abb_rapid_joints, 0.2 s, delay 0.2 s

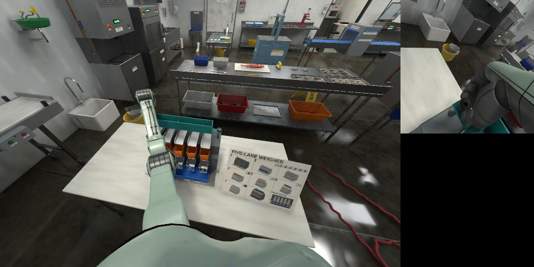R joints 13 54 66 1 -83 0, 857 -152 316, 1 1 -100, 98 -21 1, 8, tips 10 37 149, 29 75 151, 8 53 84, -13 50 75. Torso joints 659. Base. Head -33 45. Camera 98 -45 881, 59 -39 -71, -55 -83 0
MoveAbsJ [12.7,54.3,65.8,0.6,-82.7,-0.2], vmax, fine, tool0;
g_MoveTo 8.0;
Set_thumb [10.0,37.0,148.7];
Set_index [29.1,74.8,150.6];
Set_middle [8.1,53.5,84.2];
Set_ring [-13.5,50.3,74.7];
Set_torso [658.5];
Set_base [0.0,0.0,0.0];
Set_head [-33.5,45.1];

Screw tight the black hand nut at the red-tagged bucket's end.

MoveAbsJ [12.6,54.3,65.8,0.5,-82.8,-0.2], vmax, fine, tool0;
g_MoveTo 0.0;
Set_thumb [20.5,34.8,148.6];
Set_index [21.1,76.7,150.3];
Set_middle [8.1,53.4,84.3];
Set_ring [-13.4,50.3,73.9];
Set_head [-33.7,45.1];
